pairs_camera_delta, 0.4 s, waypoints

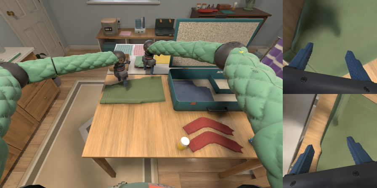R 58 -192 1016, 0 68 74, 64 57 -52, 69. L -143 -88 919, 0 67 74, 64 57 -52, 68. Base. Head 0 48. Camera 1509, 0 -68 -74

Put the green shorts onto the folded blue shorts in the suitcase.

R: position x=-63 y=+30 z=-11 rotation rx=+0.2 ry=-18.3 rz=-20.2 | L: position x=+67 y=+59 z=-38 rotation rx=-0.1 ry=-18.6 rz=-20.5 | base forward=+0 left=+0 turn_left=+0.0
